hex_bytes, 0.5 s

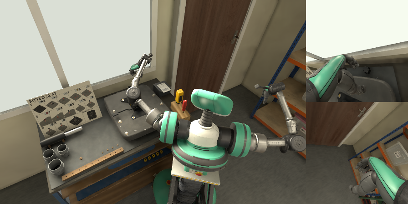R 803 908 959, 14 99 -1, 34 -4 94, 55, tips 15 12 125, 21 82 126, 4 82 126, -13 83 122, -28 85 109. L -117 956 1277, 1 100 -1, 88 -1 -47, 62, tips 15 -5 125, 23 -82 125, 6 -83 125, -10 -40 66, -21 -39 60. Base. Camera 1914, 1 71 71, 100 -2 0

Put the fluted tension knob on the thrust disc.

8008008008008008006BC8008008008008008008008008008008008008008008007AB5E7A487E180E4657148007C38038008188007FC8168008008007F3800800800800800800
